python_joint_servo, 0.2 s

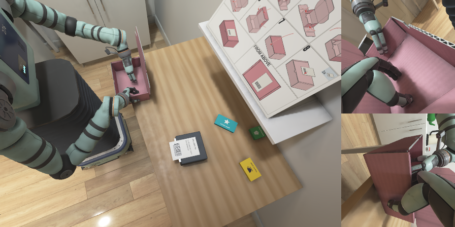R joints 5 22 -21 122 51 -71 -46, 412 -115 775, 60 -6 -80, 11 99 0, 17, tips 14 28 103, 18 58 105, 4 56 106. L joints 33 25 -37 98 81 -83 -23, 424 31 755, 11 -1 -99, 1 100 -1, 44, tips 13 -11 104, 18 -68 105, 3 -68 105. Torso joints 229. Base. Camera 418 -537 1506, 15 36 -92, 93 -36 1
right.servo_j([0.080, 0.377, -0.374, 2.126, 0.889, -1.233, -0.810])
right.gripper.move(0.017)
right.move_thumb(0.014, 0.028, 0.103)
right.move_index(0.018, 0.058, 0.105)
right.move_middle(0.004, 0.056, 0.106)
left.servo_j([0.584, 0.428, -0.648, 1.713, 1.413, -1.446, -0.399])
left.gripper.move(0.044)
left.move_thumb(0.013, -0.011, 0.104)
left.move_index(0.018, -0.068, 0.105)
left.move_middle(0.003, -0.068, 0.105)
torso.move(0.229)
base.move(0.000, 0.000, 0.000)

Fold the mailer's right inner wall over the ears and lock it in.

right.servo_j([0.081, 0.379, -0.368, 2.134, 0.892, -1.237, -0.804])
right.gripper.move(0.001)
right.move_thumb(0.015, 0.049, 0.094)
right.move_index(0.017, 0.040, 0.099)
right.move_middle(0.004, 0.046, 0.102)
left.servo_j([0.567, 0.422, -0.641, 1.689, 1.413, -1.419, -0.445])
left.gripper.move(0.045)
left.move_thumb(0.016, -0.010, 0.105)
